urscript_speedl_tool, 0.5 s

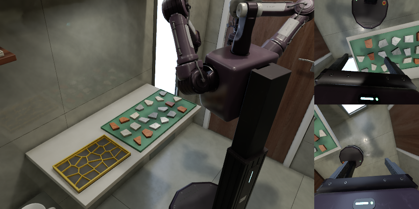R 491 595 1460, 0 100 0, 83 0 56, 110. L 188 710 1278, 0 100 0, -82 0 -57, 110. Base. Camera 908, 2 56 83, 100 -3 0

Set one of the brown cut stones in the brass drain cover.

speedl(in_tool([0.000, 0.000, 0.000, 0.00, 0.00, 0.00]), a=5) # right
rq_move(0) # right
speedl(in_tool([0.002, 0.006, 0.058, 0.00, 0.00, -0.75]), a=5) # left
rq_move(93) # left
set_base([0.000, 0.000, 0.000])
